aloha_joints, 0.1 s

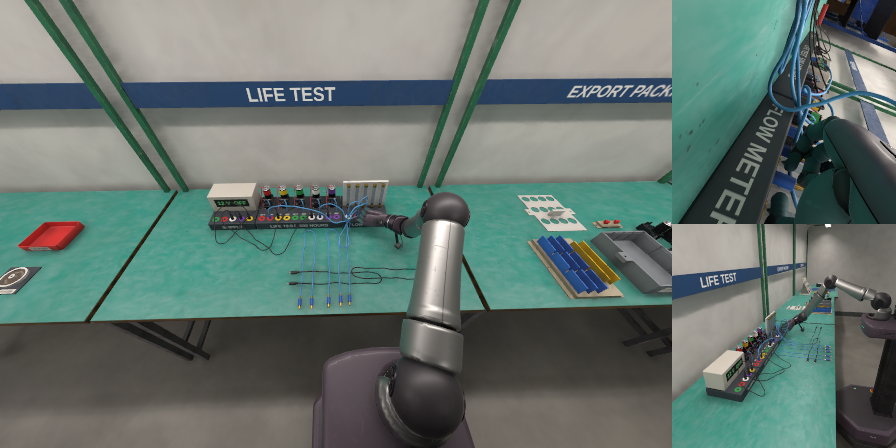R joints 19 73 4 71 -83 -63 -40, 744 -5 57, 92 19 -33, -19 98 3, 12, tips 17 28 107, 17 66 108, 7 43 74, -10 40 66, -22 40 58. Torso joints 701. Base. Camera 22 151 785, 67 -2 -74, -3 -100 0
[0.331, 1.269, 0.065, 1.242, -1.442, -1.094, -0.704, 0.12, 0.017, 0.028, 0.107, 0.017, 0.066, 0.108, 0.007, 0.043, 0.074, -0.010, 0.040, 0.066, -0.022, 0.040, 0.058, 0.701, 0.000, 0.000, 0.000]

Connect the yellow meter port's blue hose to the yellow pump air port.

[0.327, 1.262, 0.067, 1.249, -1.438, -1.090, -0.706, 0.13, 0.017, 0.027, 0.107, 0.018, 0.066, 0.108, 0.007, 0.044, 0.075, -0.010, 0.040, 0.066, -0.021, 0.040, 0.058, 0.701, 0.000, 0.000, 0.000]
